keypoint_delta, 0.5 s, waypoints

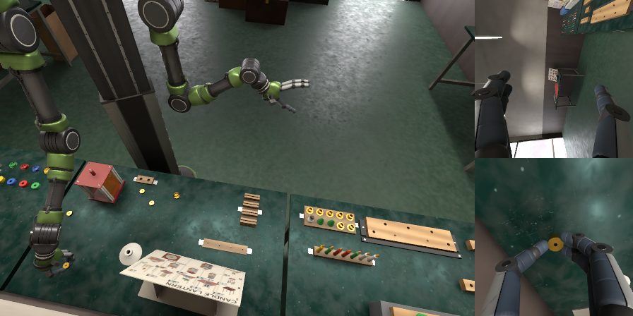R -696 1120 226, 0 100 -1, 43 0 90, 16, tips 0 -16 145, 12 17 146, -12 16 146. L 273 664 785, 98 14 -13, -14 99 2, 126, tips 0 75 145, 12 -74 147, -12 -74 147. Base. Camera 1176, 2 81 58, 100 -3 0

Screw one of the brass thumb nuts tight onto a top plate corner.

R502301500507500515494499488t500508497i500493498m500495498 L500500500500500501500500501 B500500500
